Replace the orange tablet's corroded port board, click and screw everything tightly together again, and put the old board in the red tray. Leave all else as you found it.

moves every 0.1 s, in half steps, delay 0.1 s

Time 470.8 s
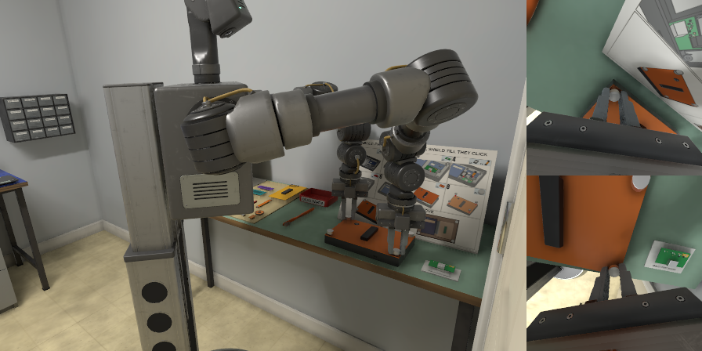C517 R584616441500600500600500500018e573508394 L566616496500600500600500500018e552521549

R500500500500378500500e501506496 L500500500500378500500e502498501
R500500500500376500500e501502496 L500500500500376500500e501494498
R500500500500378500500 L500500500500378500500
R500500500500378500500 L500500500500378500500e500514506
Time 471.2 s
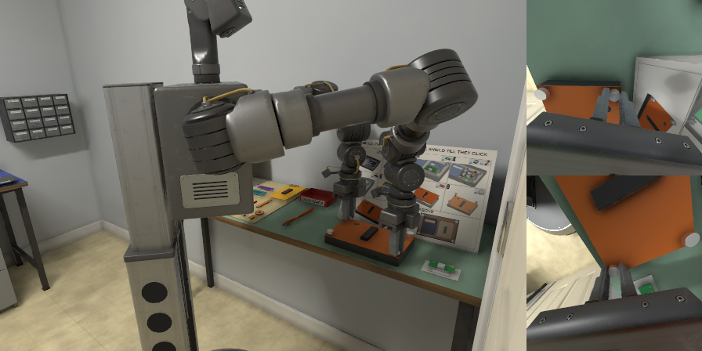C517 R584616441500600500563500578018e573508394 L566616496500600500563500578018e551522549

R500500500500392500500 L500500500500392500500
R500500500500436500500 L500502500500436500500
hold
hold
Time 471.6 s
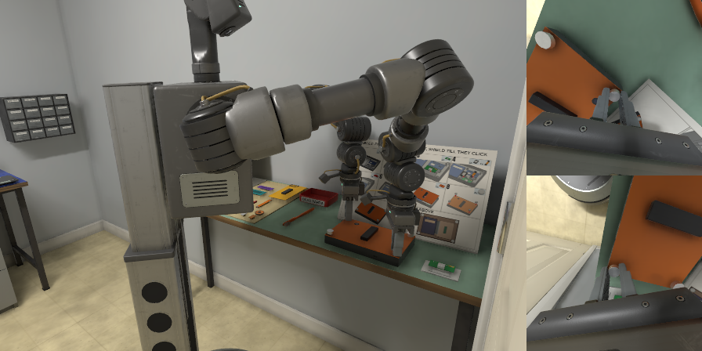C517 R584616441500600500517500599018e572504396 L566616496500600500516500599018e551524549

R500500500500500500512 L500502500500502500512
hold
hold
hold
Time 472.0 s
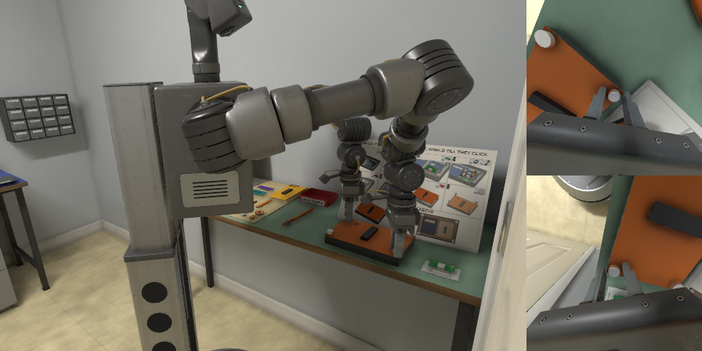C517 R584616441500600500516500599030e572504396 L566616496500600500517500599030e551524549

R500500500500502500500
R500500500500536500500 L498498501500536500500
R500500500500584500500 L500498500500584500500e502482499
R500500500500614500500 L500500500500612500500
R499500498500622500500 L499500498500622500500
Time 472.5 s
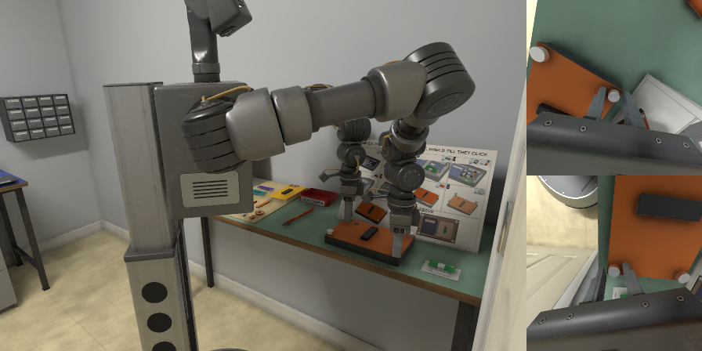C517 R584616441500600500553500585030e573508394 L566616496500600500553500585030e552522549

R499500498500622500500 L500498500500624500500e502480491
R498500501500622500500 L500500500500622500500
R501500502500622500500 L500500500500620500500
R500500500500620500500e503522489 L500500500500620500500e502478491
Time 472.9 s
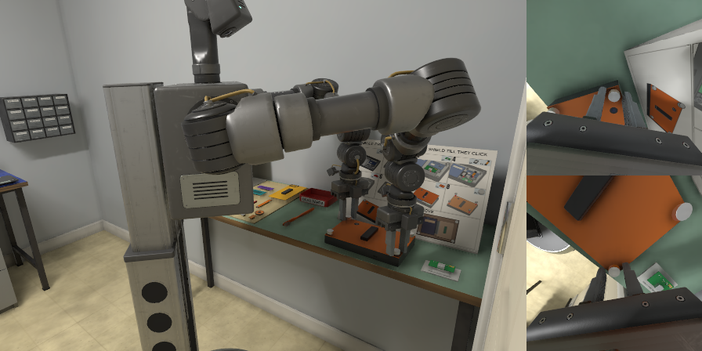C517 R584616441500600500599500510030e574514390 L566616496500600500599500510030e552518547

R500500500500620500500 L500500500500622500500
R500500500499620498500 L500498500500622500500
R498500501500622500500 L498500501500622500500e501480489
R500500500500624500500 L500500500498622499500
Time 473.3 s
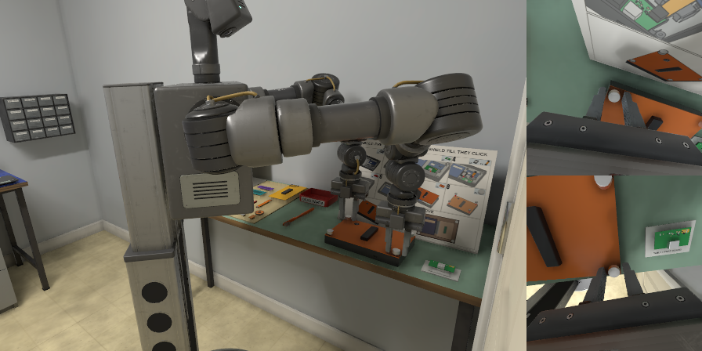C517 R584616441500600500571500429030e575519387 L566616496500600500571500429030e552514545

R500500500500622500500 L500500500500622500500
R500500500500620500500e500502500 L500498500500622500500e501478487
R500500500500622500500 L499498498500622500500
R500498500500622500500e499490504 L498500501500620500500
